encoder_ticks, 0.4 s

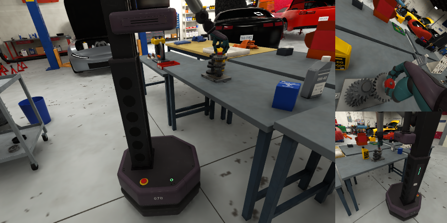R joints -77 65 -35 110 62 -5 12, 436 270 845, 1 1 -100, 98 -18 1, 22, tips 14 28 124, 25 63 125, 7 67 125, -10 43 56, -22 42 51. Torso joints 785. Base. Camera 104 -876 1059, -2 88 -47, 100 -2 -7
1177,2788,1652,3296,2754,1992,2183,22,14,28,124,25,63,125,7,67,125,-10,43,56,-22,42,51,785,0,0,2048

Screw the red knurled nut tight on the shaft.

1177,2788,1651,3297,2752,1994,2182,29,14,23,124,25,68,126,6,71,126,-10,43,56,-21,41,51,785,0,0,2048
